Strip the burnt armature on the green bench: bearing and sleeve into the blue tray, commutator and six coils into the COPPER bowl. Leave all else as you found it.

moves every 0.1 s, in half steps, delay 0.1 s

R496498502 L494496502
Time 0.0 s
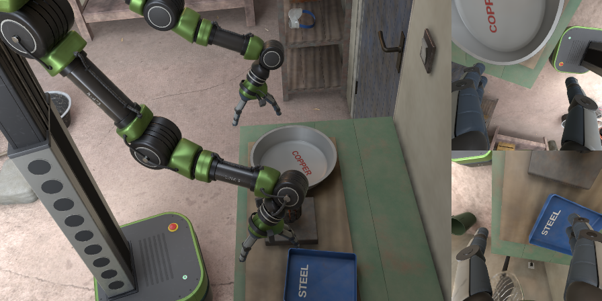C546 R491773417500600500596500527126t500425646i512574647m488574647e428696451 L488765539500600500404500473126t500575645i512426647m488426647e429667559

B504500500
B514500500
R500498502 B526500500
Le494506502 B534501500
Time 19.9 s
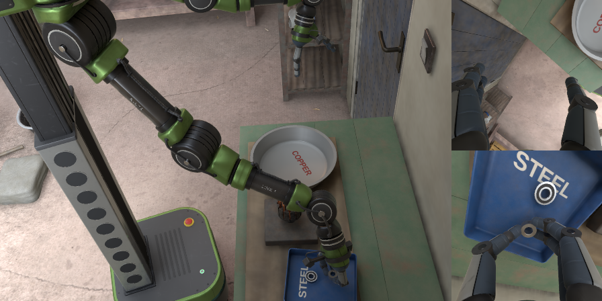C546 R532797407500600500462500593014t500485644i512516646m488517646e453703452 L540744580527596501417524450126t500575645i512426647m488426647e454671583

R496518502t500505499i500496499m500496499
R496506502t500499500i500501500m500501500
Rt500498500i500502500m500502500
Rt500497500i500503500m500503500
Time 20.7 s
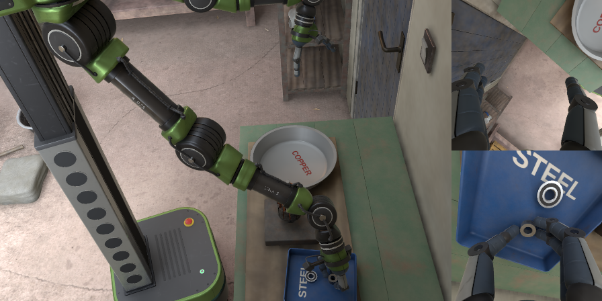C546 R532800407500600500462500593028t500477645i512522646m488522646e455701451 L540744580527596501417524450126t500575645i512426647m488426647e454671583

Rt500498501i500506501m500505501
hold
hold
Rt500498501
hold
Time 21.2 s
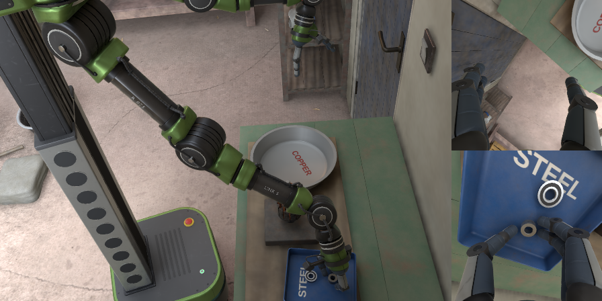C546 R532800407500600500462500593034t500475646i512526647m488526647e455701451 L540744580527596501417524450126t500575645i512426647m488426647e454671583

Ri500501501m500501501
hold
Rt500498500i500499500m500500501
R496496502i500499500
R496480502i500499500m500499500
R494456504t500495500i500503500m500504500
R488426518t500492500i500508500m500508500
R477404536
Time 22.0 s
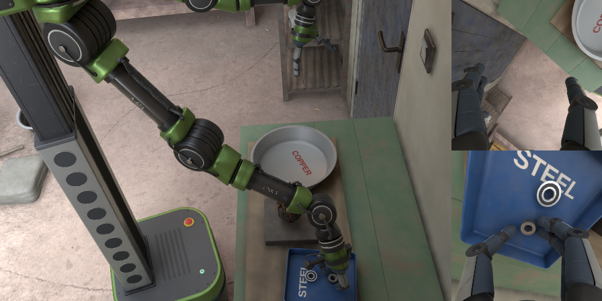C546 R532796408500600500462500593038t500472646i512527647m488527647e449706454 L540744580527596501417524450126t500575645i512426647m488426647e454671583

R469396553
R465394563
R463398569498500502500
R461400571
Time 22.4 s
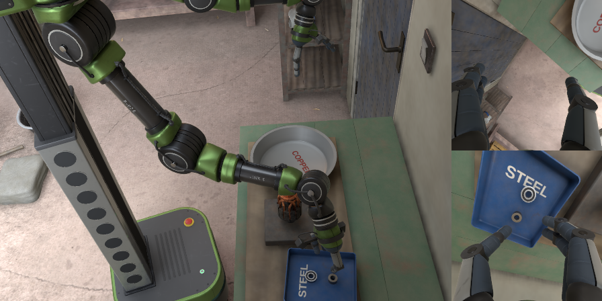C546 R527778416501600499462501593050t500466646i512533647m488533647e437714461 L540744580527596501417524450126t500575645i512426647m488426647e454671583

R461402575
R461402577
R461404579
R458406581
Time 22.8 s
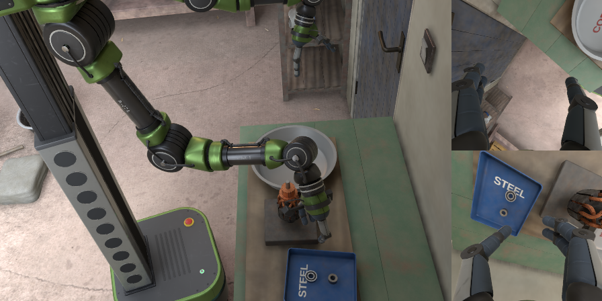C546 R520761429500600498462502593050t500466646i512533647m488533647e429717466 L540744580527596501417524450126t500575645i512426647m488426647e454670583

R458414585
R456420591
R456440595502500500500
R456460593504500500500
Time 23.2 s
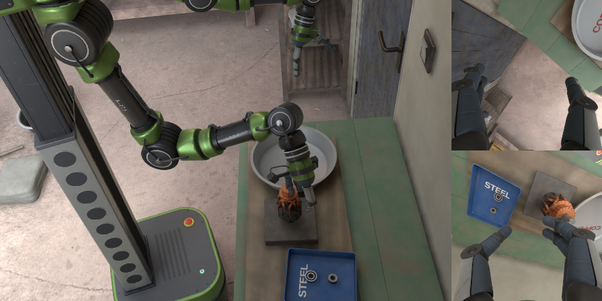C546 R513746444500600498462502593050t500466646i512533647m488533647e424719471 L540744580527596501417524450126t500575645i512426647m488426647e454670583

R467488573
R477508548
R488518524
R492518514
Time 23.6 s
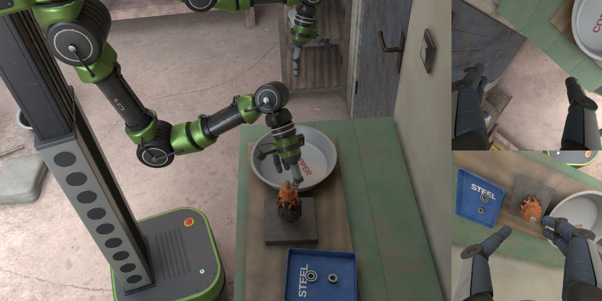C546 R508744456500600500462500593050t500466646i512533647m488533647e420720473 L540744580527596501417524450126t500575645i512426647m488426647e454670583

hold
R496504504
hold
hold
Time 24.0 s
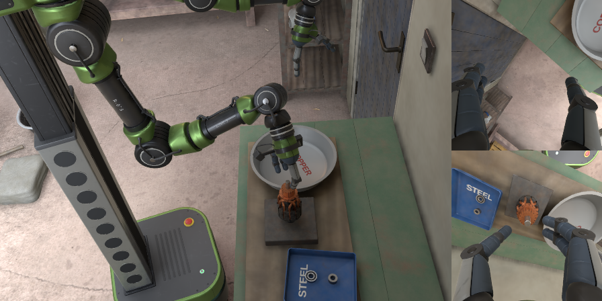C546 R507746457500600500462500593050t500466646i512533647m488533647e419720473 L540744580527596501417524450126t500575645i512426647m488426647e454670583

R496518502
R496538502
R496552502
R498552502
R498544502
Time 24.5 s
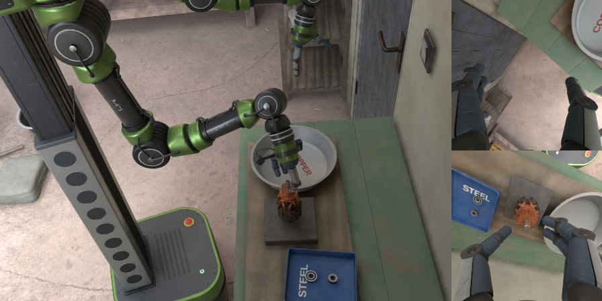C546 R507753458500600500462500593050t500466646i512533647m488533647e416720473 L540744580527596501417524450126t500575645i512426647m488426647e454670583

R498534502
R496526502
R496522500t500504500i500495500m500495500
R498514500t500505500m500494500
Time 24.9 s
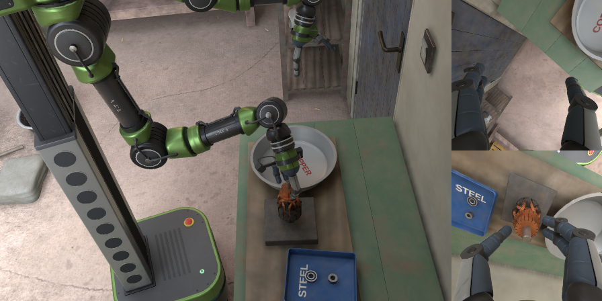C546 R507760458500600500462500593050t500466646i512533647m488533647e415720473 L540744580527596501417524450126t500575645i512426647m488426647e454670583

R498506500t500505500i500495500m500494500
Rt500506500i500494500m500494500
Rt500506500i500494500m500494500
Rt500506500i500494500m500494500
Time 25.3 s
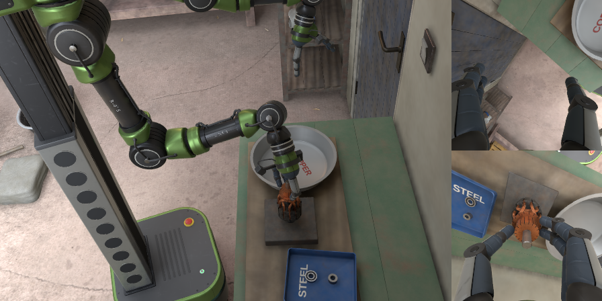C546 R507761458500600500462500593037t500473646i512527647m488526647e415720473 L540744580527596501417524450126t500575645i512426647m488426647e454670583

Rt500501500i500494500m500493500
Ri500494499m500498499
Ri500494500
R498492500t500511497i500495498m500492497
R498484500t500519493i500489496m500485495
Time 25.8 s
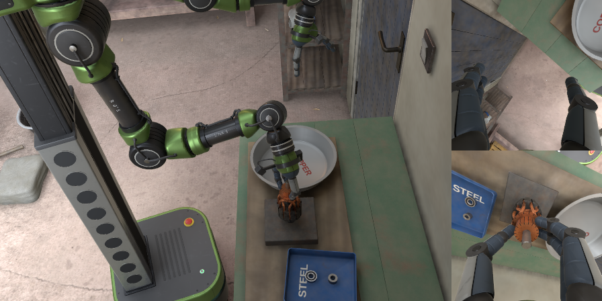C546 R507761458500600500462500593032t500473646i512521647m488523647e415720473 L540744580527596501417524450126t500575645i512426647m488426647e454670583

R498472500t500520493i500488496
R498460502t500520493i500487495m500484495
R496444502t500517494m500485495
R496438502t500518494i500486495m500484495
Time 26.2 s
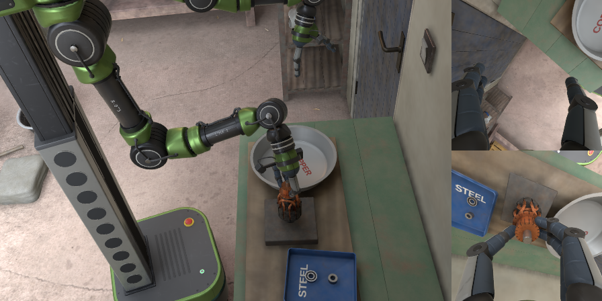C546 R507757458500600500462500593028t500476645i512521647m488522647e416720473 L540744580527596501417524450126t500575645i512426647m488426647e454671583

R498436502i500487495
R498440502t500519493i500486495m500483495
R498458502t500522492i500484494m500481494
Rt500522491i500483494m500480493
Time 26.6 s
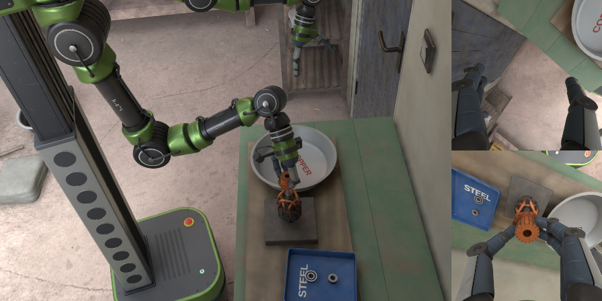C546 R507746458500600500462500593028t500476645i512521646m488522647e419720473 L540744580527596501417524450126t500575645i512426647m488426647e454670583

hold
hold
R494482520498496500500
R487474542498492500500
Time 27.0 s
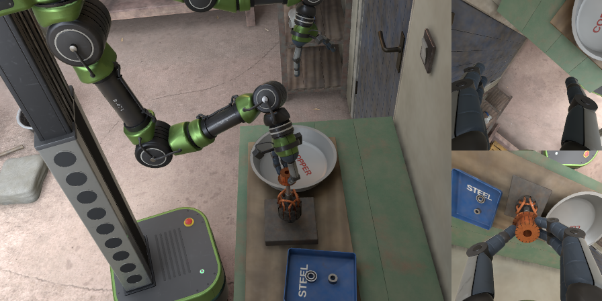C546 R507745458500600500462500593028t500477645i512521647m488522647e419720473 L540744580527596501417524450126t500575645i512426647m488426647e454671583

R485494572496490500500
R482530590496488500500
R486564596498488500500
R490582590500490500500
